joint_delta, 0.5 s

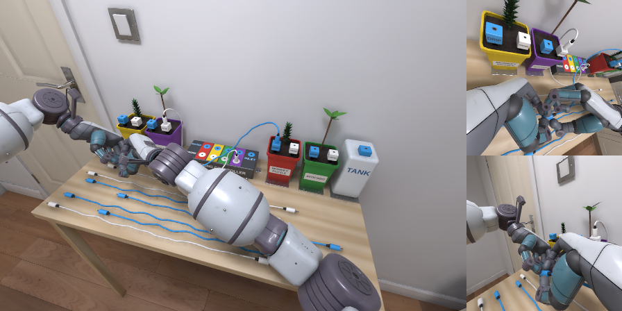R joints 100 2 -67 88 44 -42 64, 734 425 115, -11 72 -68, 86 42 30, 7, tips 24 35 133, 27 70 136, 9 55 93. L joints 121 68 -86 75 132 -83 26, 729 430 110, -54 -72 -43, -75 18 63, 0, tips 25 -42 134, 27 -69 136, 8 -56 78. Torso joints 284. Base. Camera 334 -27 578, 74 18 -65, 25 -97 2

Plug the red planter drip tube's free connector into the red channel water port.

R499499500500499500500493t503526489i505477485m500499495 L500500500499500500500499t502484492i503515491m500500500 B500500500
